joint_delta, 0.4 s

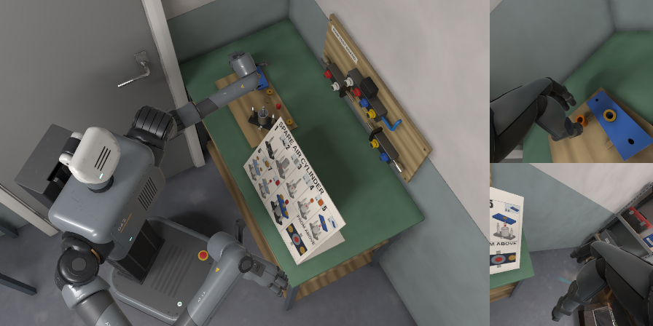R joints 71 47 -59 112 -130 90 -105, 505 1 296, 0 0 -100, 100 0 0, 96, tips 17 -13 122, 29 106 124, 6 107 125, -18 107 121. L joints -16 21 53 83 -11 -81 78, 80 755 56, 0 1 -100, 67 -74 -1, 37, tips 17 -20 124, 26 -74 125, 6 -74 125, -13 -41 66. Torso joints 730. Camera 621 -265 1745, -20 35 -91, 91 41 -4

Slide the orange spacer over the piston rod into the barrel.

R500499500499500500500500 L508492489478488520516501t500500500i500500500m500500500r500500500
